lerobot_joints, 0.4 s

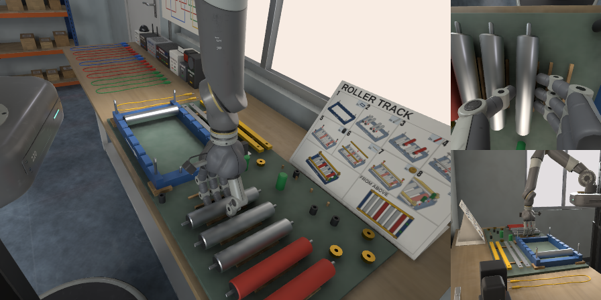R joints 12 48 27 123 -79 34 -44, 487 59 865, 5 -13 -99, -33 93 -14, 35, tips 0 -31 176, 30 28 178, 0 28 178, -30 28 178. Torso joints 870. Base. Camera 341 -391 1363, 24 78 -58, 97 -24 8
{"j1.pos": 11.9, "j2.pos": 47.5, "j3.pos": 27.3, "j4.pos": 123.1, "j5.pos": -79.1, "j6.pos": 34.1, "j7.pos": -44.2, "grip.pos": 23, "thumb_x.pos": 0.0, "thumb_y.pos": -31.2, "thumb_z.pos": 175.8, "index_x.pos": 30.3, "index_y.pos": 27.6, "index_z.pos": 178.0, "middle_x.pos": 0.0, "middle_y.pos": 27.6, "middle_z.pos": 177.9, "ring_x.pos": -30.3, "ring_y.pos": 27.5, "ring_z.pos": 177.9, "t1.pos": 870.5, "forward.pos": 0.0, "left.pos": 0.0, "turn_left.pos": 0.0}

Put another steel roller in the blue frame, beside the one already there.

{"j1.pos": 11.9, "j2.pos": 47.6, "j3.pos": 27.3, "j4.pos": 123.1, "j5.pos": -79.1, "j6.pos": 34.1, "j7.pos": -44.2, "grip.pos": 17, "thumb_x.pos": 0.0, "thumb_y.pos": -21.8, "thumb_z.pos": 172.9, "index_x.pos": 30.3, "index_y.pos": 23.7, "index_z.pos": 177.2, "middle_x.pos": 0.0, "middle_y.pos": 23.6, "middle_z.pos": 177.1, "ring_x.pos": -30.3, "ring_y.pos": 23.6, "ring_z.pos": 177.1, "t1.pos": 870.4, "forward.pos": 0.2, "left.pos": 0.0, "turn_left.pos": 0.0}
